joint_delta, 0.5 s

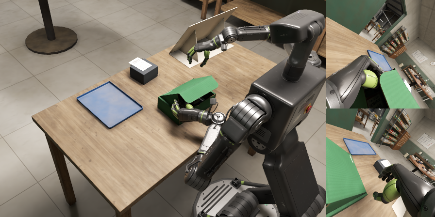R joints 85 51 -87 106 70 -43 28, 534 -116 979, 11 19 -98, 80 57 20, 45, tips 15 17 124, 21 77 126, 4 77 125, -13 77 122, -28 79 109. L joints 9 30 -61 125 -61 -89 165, 428 136 926, 95 -30 -11, -30 -95 3, 0, tips 15 -39 124, 22 -51 126, 3 -52 125, -12 -52 121, -27 -48 108. Torso joints 414. Base. Camera -275 984 1921, 49 -53 -69, -70 -71 5

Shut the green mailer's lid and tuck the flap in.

R509368511378768397028501t500499500i500500500m500500500l500500500 L501500500496510504497500t505464480i497523488m502512494r500502499l497500500 B500500500
